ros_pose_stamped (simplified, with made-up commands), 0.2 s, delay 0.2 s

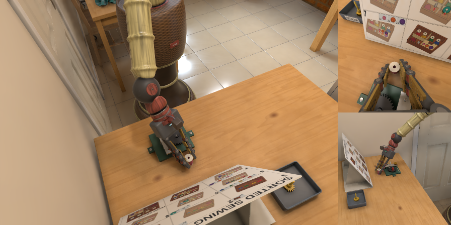R 770 -403 35, 59 5 -81, 9 -100 0, 27. Camera 1016 -604 714, -52 32 -79, 62 78 -9
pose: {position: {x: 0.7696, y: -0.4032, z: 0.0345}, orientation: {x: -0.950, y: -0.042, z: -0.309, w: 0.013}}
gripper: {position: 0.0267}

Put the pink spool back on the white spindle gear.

pose: {position: {x: 0.7668, y: -0.4036, z: 0.0814}, orientation: {x: -0.951, y: -0.033, z: -0.308, w: 0.012}}
gripper: {position: 0.0224}
